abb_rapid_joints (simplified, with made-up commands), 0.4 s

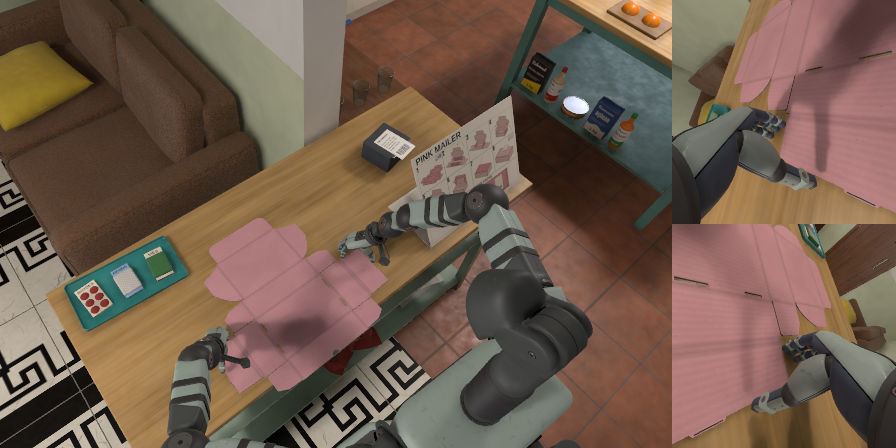R joints 96 28 33 77 8 -6 -69, 567 -200 838, -10 -9 -99, 78 61 -13, 77, tips 13 -4 104, 18 83 105, 3 88 105, -10 84 102. L joints 76 49 75 81 36 5 -92, 539 258 839, -13 9 -99, -84 52 15, 77, tips 13 5 104, 18 -83 105, 3 -88 105, -10 -84 102. Torso joints 817. Base. Camera 46 333 2120, 42 -36 -83, -59 -81 5
T_ROB_R: MoveAbsJ [95.7,27.5,32.6,76.7,8.2,-5.5,-68.6], v10, fine, tool0;
T_ROB_R: g_MoveTo 77.5;
T_ROB_R: Set_thumb [12.8,-4.2,104.3];
T_ROB_R: Set_index [17.6,83.4,105.3];
T_ROB_R: Set_middle [2.8,88.4,105.3];
T_ROB_R: Set_ring [-10.5,83.7,102.2];
T_ROB_L: MoveAbsJ [76.5,48.9,75.4,81.4,35.8,5.4,-92.0], v10, fine, tool0;
T_ROB_L: g_MoveTo 77.4;
T_ROB_L: Set_thumb [12.6,4.6,104.4];
T_ROB_L: Set_index [17.6,-83.2,105.1];
T_ROB_L: Set_middle [2.7,-87.6,105.0];
T_ROB_L: Set_ring [-10.4,-84.0,102.1];
Set_torso [817.0];
Set_base [0.0,0.0,0.0];

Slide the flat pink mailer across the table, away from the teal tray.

T_ROB_R: MoveAbsJ [99.8,33.8,29.5,93.8,7.9,4.8,-70.5], v200, fine, tool0;
T_ROB_R: g_MoveTo 73.6;
T_ROB_R: Set_thumb [12.7,-4.4,104.3];
T_ROB_R: Set_index [17.7,83.2,105.3];
T_ROB_R: Set_middle [4.6,80.9,106.3];
T_ROB_R: Set_ring [-10.5,83.2,102.3];
T_ROB_L: MoveAbsJ [74.8,58.0,74.8,98.2,35.2,13.6,-89.7], v200, fine, tool0;
T_ROB_L: g_MoveTo 74.7;
T_ROB_L: Set_thumb [12.8,4.0,104.3];
T_ROB_L: Set_index [17.6,-83.3,104.8];
T_ROB_L: Set_middle [4.0,-82.0,106.0];
T_ROB_L: Set_ring [-10.5,-83.8,102.2];
Set_base [-0.2,-0.2,0.0];
